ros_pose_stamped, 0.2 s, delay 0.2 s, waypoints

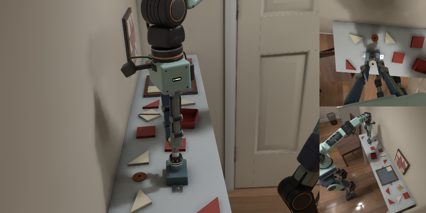R 652 88 116, 0 0 -100, 3 -100 0, 24. Base. Camera 839 725 518, -22 -87 -44, -95 29 -8
pose: {position: {x: 0.6516, y: 0.0883, z: 0.1158}, orientation: {x: -1.000, y: -0.015, z: -0.002, w: 0.001}}
gripper: {position: 0.0244}
base: {forward: 0.0000, left: 0.0000, turn_left: 0.000}

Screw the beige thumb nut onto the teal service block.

pose: {position: {x: 0.6516, y: 0.0883, z: 0.1118}, orientation: {x: -1.000, y: -0.010, z: -0.001, w: 0.006}}
gripper: {position: 0.0000}
base: {forward: -0.0001, left: 0.0001, turn_left: 0.000}
